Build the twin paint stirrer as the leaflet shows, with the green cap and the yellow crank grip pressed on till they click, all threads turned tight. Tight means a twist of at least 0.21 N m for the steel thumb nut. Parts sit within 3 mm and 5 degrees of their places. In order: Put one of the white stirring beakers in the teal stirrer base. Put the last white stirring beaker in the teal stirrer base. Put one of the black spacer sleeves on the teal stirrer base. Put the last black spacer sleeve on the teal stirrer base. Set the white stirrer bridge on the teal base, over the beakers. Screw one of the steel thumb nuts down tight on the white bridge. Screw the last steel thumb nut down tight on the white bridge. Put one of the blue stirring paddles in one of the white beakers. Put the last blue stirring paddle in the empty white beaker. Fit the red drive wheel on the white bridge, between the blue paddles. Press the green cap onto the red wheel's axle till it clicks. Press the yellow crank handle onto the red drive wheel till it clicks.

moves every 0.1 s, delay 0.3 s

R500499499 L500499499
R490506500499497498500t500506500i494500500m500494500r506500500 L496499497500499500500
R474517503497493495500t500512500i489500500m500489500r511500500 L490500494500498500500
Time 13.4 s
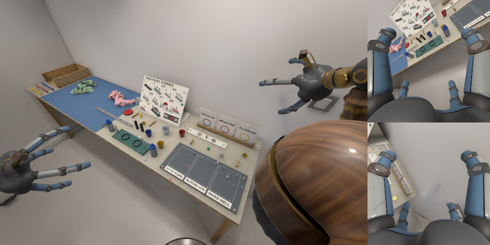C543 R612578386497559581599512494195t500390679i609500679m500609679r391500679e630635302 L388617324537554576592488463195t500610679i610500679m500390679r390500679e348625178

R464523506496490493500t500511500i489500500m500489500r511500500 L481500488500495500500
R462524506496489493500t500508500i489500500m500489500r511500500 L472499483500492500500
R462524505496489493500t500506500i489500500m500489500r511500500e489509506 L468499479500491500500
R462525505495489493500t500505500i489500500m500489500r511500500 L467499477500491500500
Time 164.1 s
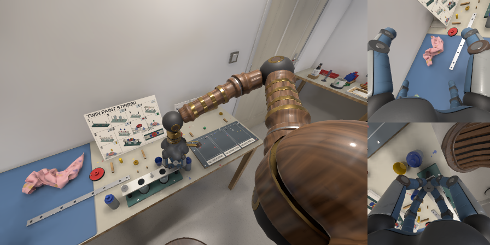C543 R490664346500600498428499431022t500479678i521500678m500521678r479500678e584555371 L320616277515554583599488490195t500610679i610500679m500390679r390500679e368632152

R502503500
R502504499
hold
R501503499
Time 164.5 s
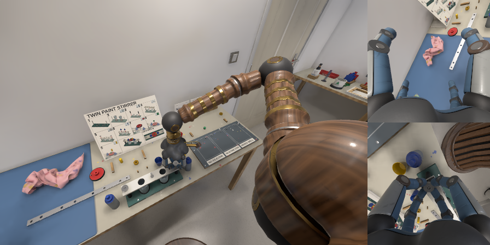C543 R490665347501600497428499431022t500479678i521500678m500521678r479500678e583555372 L320616278515553583599488490195t500610679i610500679m500390679r390500679e368632152

hold
R502502499501500500500
R501500500500500500500
R501500500
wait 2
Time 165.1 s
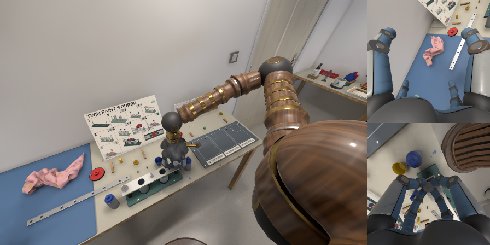C543 R490664347501600498428499431022t500479678i521500678m500521678r479500678e583555372 L320616278515554583599488490195t500610679i610500679m500390679r390500679e368632152

hold
R501500500500508500500
R501500500500517500500
R501500499500526499500
R501500499500533499500e501504501
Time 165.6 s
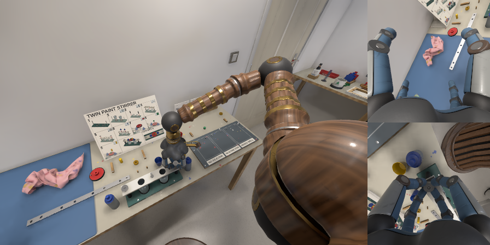C543 R489664346501600497428499431022t500479678i521500678m500521678r479500678e583556372 L320616278515554583599488490195t500610679i610500679m500390679r390500679e368632152

R501500499501540499500
R502501499501545499500i483500491m499485492
R502500499500547499500e503510499
R501500500500547499500
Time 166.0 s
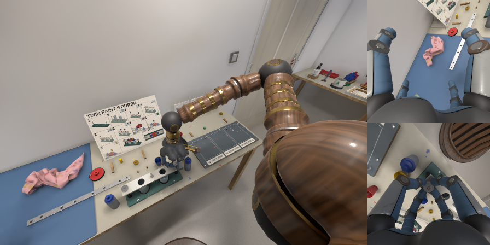C543 R489665346501600497407500462022t500479678i521499678m501521678r479500678e584558372 L320617277515554583599488490195t500610679i610500679m500390679r390500679e368633152

R501500499500547499500e502510499
R501500499500547499500
R501500499500547498500
R501500499500547498500e502508501
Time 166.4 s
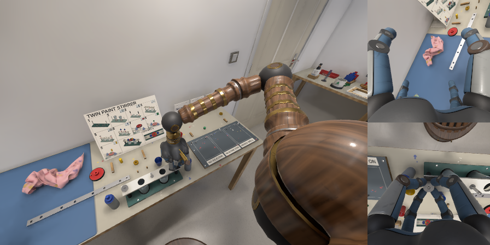C543 R489664346501600497405502531022t500479678i521499678m500520678r479500678e585561372 L320616277515554583599488490195t500610679i610500679m500390679r390500679e368632152

R501500499501547499500
R501501499501548499500
R501500499501548499500e502511500
R501500499500547499500
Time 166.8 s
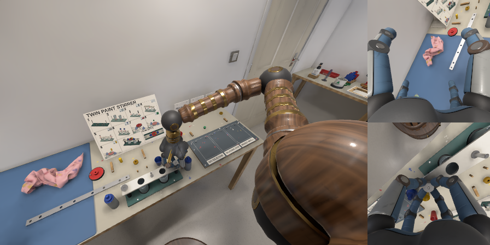C543 R490664346501600497449504586022t500479678i521499678m500521678r479500678e586565371 L320616277515554583599488490195t500610679i610500679m500390679r390500679e368632152

R501500499500547499500e503510499
R501500499500547499500
R501500499500539499500
R501500499500521499500i484500491r516499491
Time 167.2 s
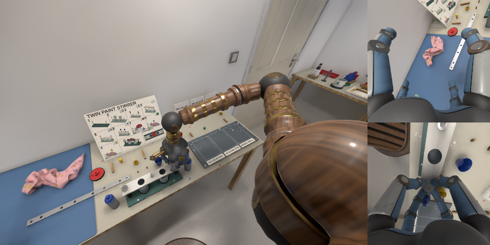C543 R489665347501600497519503598022t500479678i521500678m500521678r479500678e588570371 L320616277515554583599488490195t500610679i610500679m500390679r390500679e368632152

hold
hold
R501500499500496500500t500509495i487500493m501487493r514500493
R501500499500491500500t500504498i494500497m500494497r506500497
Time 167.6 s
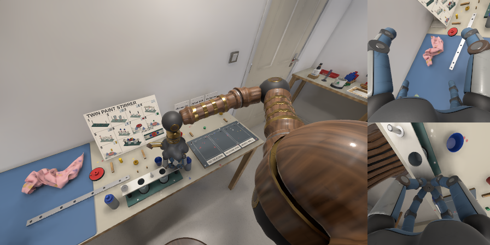C543 R489664346501600497567502574022t500479678i521500678m500521678r479500678e589574370 L320616277515554583599488490195t500610679i610500679m500390679r390500679e368632152

R501500499500485501500t500499500i500499500m501500500r500501500e498493501
R501500499499478501500i501499500m501501500r499500500
R502500499499466501500t500498500i502499500m501501500r499500500
R502500499499457502500t500498500i502499500m501502500r498500500e497490501
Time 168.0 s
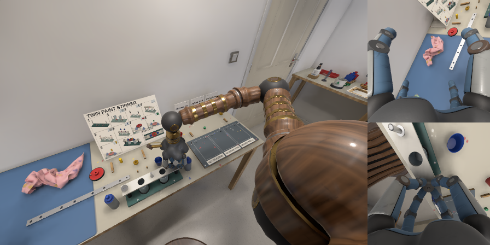C543 R489664346501600497563501578023t500479678i521501677m499521678r478499678e588574371 L320616277515554583599488490195t500610679i610500679m500390679r390500679e368632152

R501500500500454502500t500495500i504499500m501504500r495500500
R501499500500453502500t500495500i505499500m501505499r494501499
R501499499499453501500t500496501m501504500r495501500e496489502
R502500500499454501500i503500501r498501501
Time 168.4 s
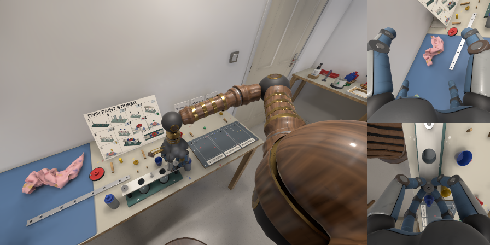C543 R490664346501600497520503598028t500476678i524501678m499524679r476499679e588570371 L320616277515554583599488490195t500610679i610500679m500390679r390500679e368632152

R501500500500454502500m500501501r499500501e496489501
R501500500500453502500
R501499500499453501500
R502499500499454501500e496490501
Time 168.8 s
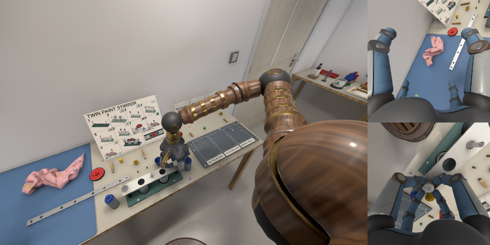C543 R489665346501600497458503591037t500471678i528500678m500528678r471500678e586566371 L320616277515554583599488490195t500610679i610500679m500390679r390500679e368632152

R502500499500454502500
R501500499500453502500
R501499500499453501500e494491501
R501499500499454501500
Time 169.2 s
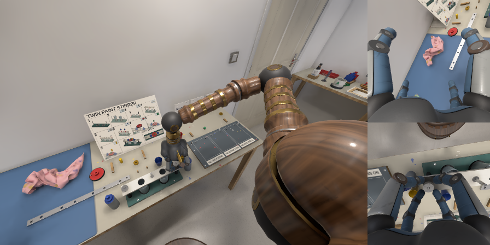C543 R490665346501600497406502533039t500471679i529500679m500529679r470500679e585561372 L320616277515554583599488490195t500610679i610500679m500390679r390500679e368632152

R501500499500454502500e495492500
R501500499500453502500
R502499500499453501500
R502499500499454501500e497493501
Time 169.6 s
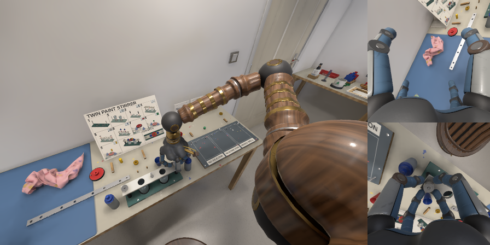C543 R489665346501600497407500463038t500471679i529500679m500529679r471500679e584558372 L320616277515554583599488490195t500610679i610500679m500390679r390500679e368632152

R501500500500454502500
R501500499500453502500e494492500
R502500499500453501500
R501499500499454501500
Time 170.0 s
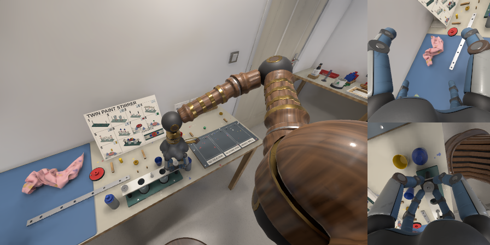C543 R490665346501600497454498411038t500471679i529500679m500529679r471500679e582554372 L320616277515554583599488490195t500610679i610500679m500390679r390500679e368632152

R501499500499454502500e498494500
R502500500499453502500
R502500499500453502500e496493500
R501500499500454502500
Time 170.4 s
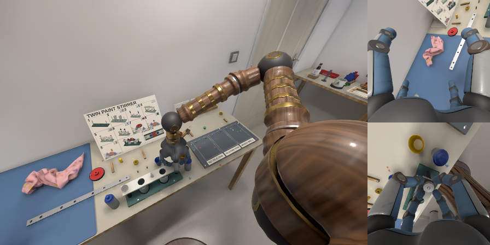C543 R490664346502600497523497403038t500471679i529500679m500529679r471500679e581551372 L320616277515554583599488490195t500610679i610500679m500390679r390500679e368632152

R501499500499454501500
R501499500499454501500e496495500
R501500500500462502500
R502500499500481501500
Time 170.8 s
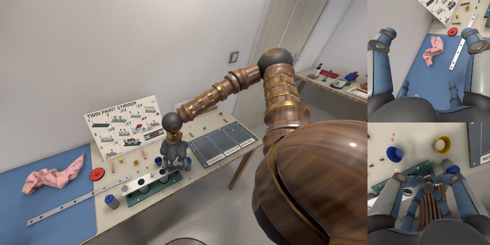C543 R489665346501600497581498442038t500471679i529500679m500529679r471500679e579549372 L320616277515554583599488490195t500610679i610500679m500390679r390500679e368632152

hold
R501500500500500500500
hold
hold
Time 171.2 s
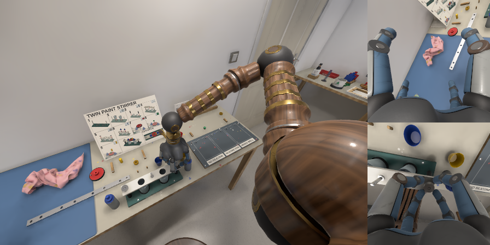C543 R490665346501600497600499490039t500471679i529500679m500529679r471500679e579547372 L320616277515554583599488490195t500610679i610500679m500390679r390500679e368632152

R502499500500504500500t500505500i495500500m500495500r505500500
R502499500500509500500
R502500500500515500500t500505500i495500500m500495500r506500500e500501500
R501500500500522500500t500505500i495500500m500494500r506500500
R501500500501533499500t500503500i495500500m500494500r506500500
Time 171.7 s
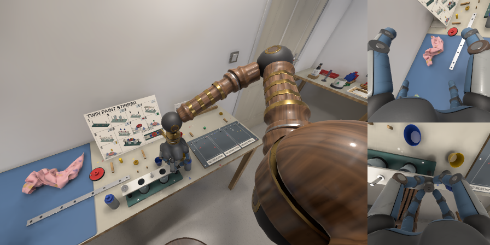C543 R490665346501600497599498488037t500472679i528500679m500528679r471500679e579547372 L320616277515554583599488490195t500610679i610500679m500390679r390500679e368632152

R501500499501543498500t500499500i494500500m500499500r506500500e501505502
R502500499500547499500t500504498i495501497m500494496r506500496
R501500500500548499500t500509495i489501493m499487492r512499492e501506500
R501500500501548498500t500513493i482501489m500481490r518499489
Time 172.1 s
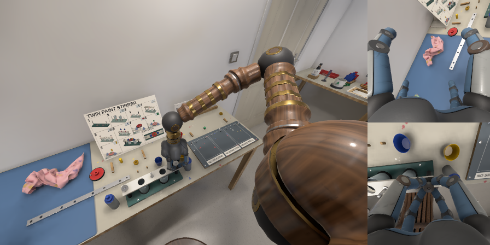C543 R490665347501600497589498455025t500478679i522500679m500523680r477500680e580548372 L320616277515554583599488490195t500610679i610500679m500390679r390500679e368632152

R501499499501548498500
R501499499501548499500i483501491e502507501
R501499500500548499500m499483491
R501499500500548499500e501507500
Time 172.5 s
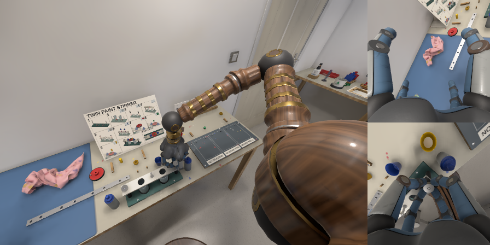C543 R490665346501600497537497407023t500479678i521499678m500521679r479501679e580550372 L320616277515554583599488490195t500610679i610500679m500390679r390500679e368632152

R501499500501548498500
R501499500501547498500
R501499500500547499500e503506500
R501499499500548499500
